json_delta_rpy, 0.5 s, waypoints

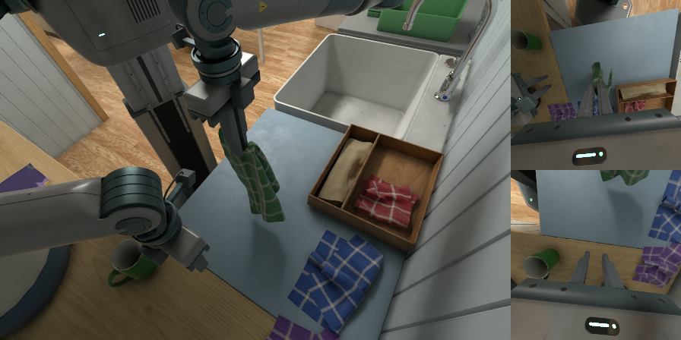R 565 -142 141, 0 1 -100, 92 39 0, 30. L 481 48 290, 0 0 -100, -39 92 0, 8. Base. Camera 802 -78 669, -54 25 -81, 55 83 -11

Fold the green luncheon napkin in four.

{"right": {"position": {"x": 0.3, "y": -0.5, "z": -0.1}, "rotation": {"roll": -0.3, "pitch": 0.0, "yaw": 0.0}}, "left": {"position": {"x": 2.8, "y": -13.9, "z": -45.0}, "grip": 0.04}}
